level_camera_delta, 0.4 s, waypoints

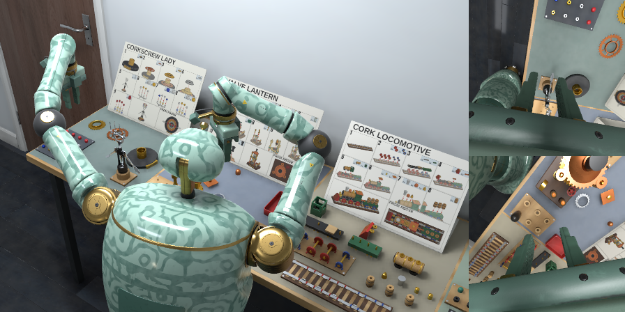R -11 993 1320, 0 100 0, -39 0 92, 38. L -532 1015 1623, -1 100 -1, 56 1 83, 28. Base. Camera 1299, 1 60 80, 100 -2 0

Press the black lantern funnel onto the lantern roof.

done
